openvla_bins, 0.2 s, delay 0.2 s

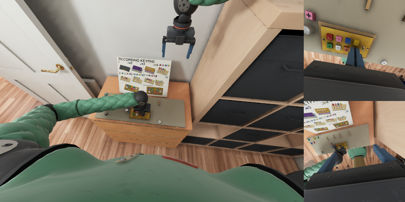R 118 -229 556, 0 55 84, 100 8 -5, 110. L -65 95 834, 0 54 84, 99 10 -7, 4. Camera 803, 0 -54 -84

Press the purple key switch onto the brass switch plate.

128 128 128 128 128 128 255 128 129 129 128 128 128 0
